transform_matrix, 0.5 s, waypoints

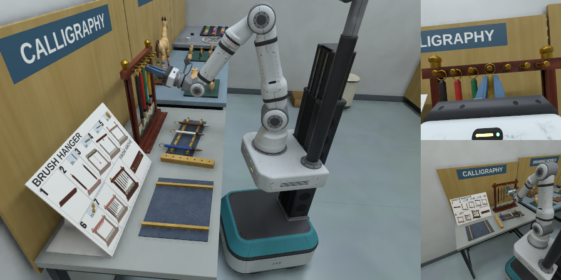R 587 -158 314, 91 -21 34, -23 -97 0, 11. Base. Camera 507 957 687, -14 -82 -56, -99 16 2
matrix: -0.334 -0.228 0.915 0.587 0.082 -0.974 -0.213 -0.158 0.939 0.003 0.343 0.314; gripper: 0.011
base: 0.000 0.000 0.000

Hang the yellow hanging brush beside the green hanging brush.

matrix: -0.333 -0.229 0.915 0.594 0.081 -0.974 -0.214 -0.160 0.939 0.003 0.343 0.308; gripper: 0.000
